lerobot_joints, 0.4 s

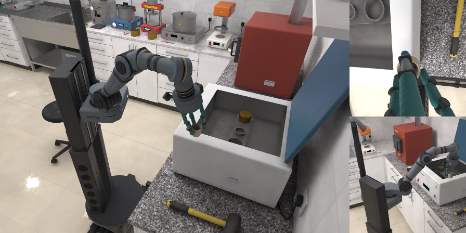R joints 63 -28 31 55 -16 107 -89, 541 -313 346, 25 20 -95, 35 -93 -11, 46. Torso joints 871. Base. Camera 481 -1080 978, -3 79 -61, 100 5 2
{"j1.pos": 62.9, "j2.pos": -27.9, "j3.pos": 31.1, "j4.pos": 55.3, "j5.pos": -15.9, "j6.pos": 107.0, "j7.pos": -88.6, "grip.pos": 36, "t1.pos": 870.8, "forward.pos": 0.0, "left.pos": 0.0, "turn_left.pos": 0.0}

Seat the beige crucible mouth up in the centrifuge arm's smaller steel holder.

{"j1.pos": 55.4, "j2.pos": -31.9, "j3.pos": 27.7, "j4.pos": 61.8, "j5.pos": -13.4, "j6.pos": 92.1, "j7.pos": -55.7, "grip.pos": 33, "t1.pos": 870.8, "forward.pos": 0.0, "left.pos": 0.0, "turn_left.pos": 0.0}
